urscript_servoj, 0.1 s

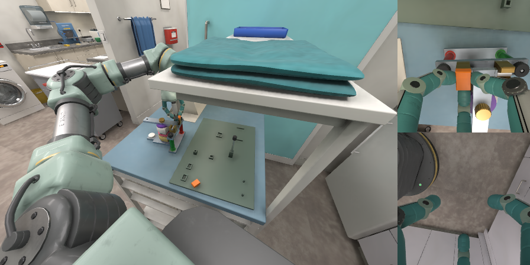R joints 84 103 -78 139 -122 115 -90, 233 -441 56, 0 0 -100, -3 -100 0, 70, tips 0 -43 147, 38 22 147, -37 21 147. L joints 115 66 -103 93 -118 119 -143, 465 430 139, 2 -5 -100, -64 -77 3, 16, tips 0 17 146, 16 -9 145, -12 -6 145. Torso joints 308. Base. Head 34 40. Camera 93 47 482, 63 43 -65, 56 -83 0
servoj([1.4743, 1.7901, -1.3587, 2.4180, -2.1341, 2.0019, -1.5668]) # right
rq_move(129) # right
set_thumb([0.000, -0.043, 0.147]) # right
set_index([0.038, 0.022, 0.147]) # right
set_middle([-0.037, 0.021, 0.147]) # right
servoj([2.0037, 1.1576, -1.8064, 1.6277, -2.0514, 2.0740, -2.5008]) # left
rq_move(226) # left
set_thumb([0.000, 0.017, 0.146]) # left
set_index([0.016, -0.009, 0.145]) # left
set_middle([-0.012, -0.006, 0.145]) # left
set_torso([0.308])
set_base([0.000, 0.000, 0.0000])
set_head([0.5990, 0.6994])

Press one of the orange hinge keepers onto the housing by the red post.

set_index([0.037, 0.022, 0.146]) # right
set_middle([-0.037, 0.022, 0.147]) # right
servoj([2.0039, 1.1585, -1.8068, 1.6315, -2.0525, 2.0744, -2.4983]) # left
rq_move(252) # left
set_thumb([0.000, 0.007, 0.141]) # left
set_index([0.007, 0.002, 0.139]) # left
set_middle([-0.008, -0.003, 0.142]) # left
set_base([0.000, 0.000, -0.0001])
